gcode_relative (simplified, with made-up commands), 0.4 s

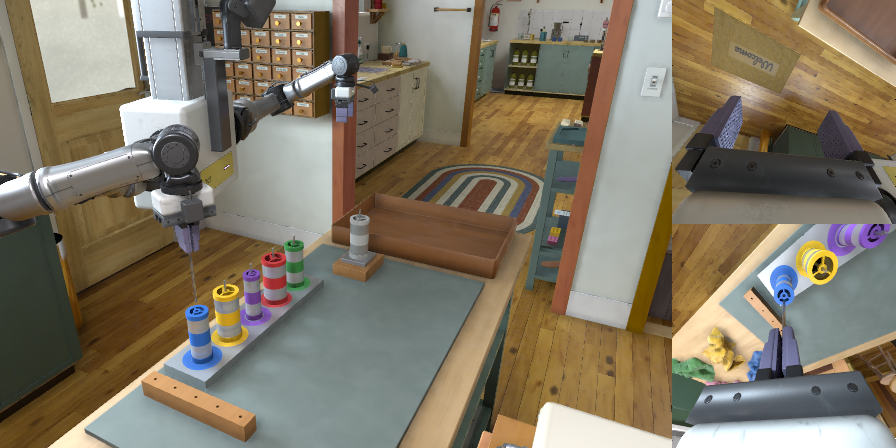R 262 -504 1108, 0 0 -100, 66 75 0, 3. L 345 517 1135, 0 0 -100, 0 -100 0, 94. Base. Camera 698 -1266 1513, -19 90 -40, 98 21 0

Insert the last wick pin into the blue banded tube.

T1 G91 G1 X-1.2 Y0.5 Z-7.3 A0.0 B0.0 C0.0 S0.0
